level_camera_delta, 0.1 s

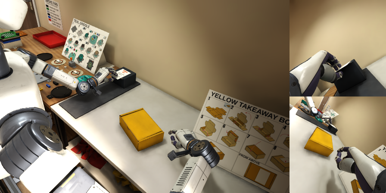R 180 689 604, -7 94 34, -20 -34 92, 0, tips 33 78 94, 29 110 121, 5 40 64, -10 38 59, -22 38 55. L -145 688 1147, 60 47 65, -32 88 -35, 10, tips 15 -33 124, 21 -59 125, 4 -57 126, -13 -56 122, -28 -58 110. Base. Camera 1575, 4 59 81, 100 -6 0

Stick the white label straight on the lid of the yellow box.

R500500500500500500501t500500500i500500500m500500500r500500500l500500500 L500500500500500500492t499496500i500505500m500506500r501505500l500505500 B500500500
